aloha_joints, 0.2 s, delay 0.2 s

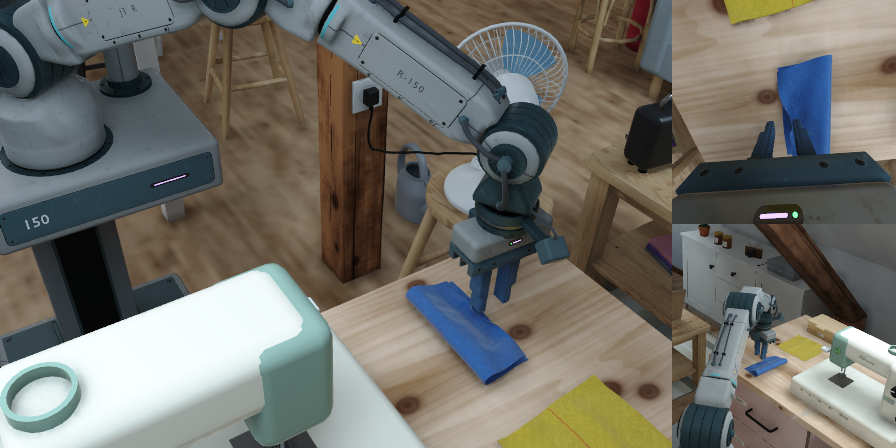R joints -36 61 -4 56 5 62 35, 620 386 801, 0 0 -100, -6 -100 0, 26. Torso joints 454. Camera 1074 -101 1428, -67 39 -62, 51 86 -1
[-0.636, 1.073, -0.077, 0.979, 0.082, 1.091, 0.618, 0.23, 0.454]

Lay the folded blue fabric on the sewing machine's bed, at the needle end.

[-0.577, 0.950, -0.072, 1.149, 0.073, 1.045, 0.533, 0.29, 0.454]
